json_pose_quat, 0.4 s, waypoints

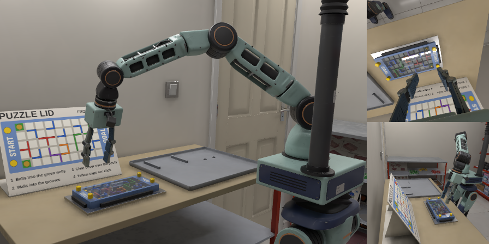R 462 513 149, 29 0 -96, 0 100 0, 60. Base. Camera -516 1041 459, 73 -67 -17, -67 -74 3
{"arm": {"position": [0.462, 0.513, 0.149], "rotation": [0.146, 0.000, 0.989, 0.000], "gripper": 0.060}, "base": [0.000, 0.000, 0.000]}

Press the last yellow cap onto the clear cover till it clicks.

{"arm": {"position": [0.412, 0.454, 0.176], "rotation": [0.143, 0.001, 0.990, -0.002]}}
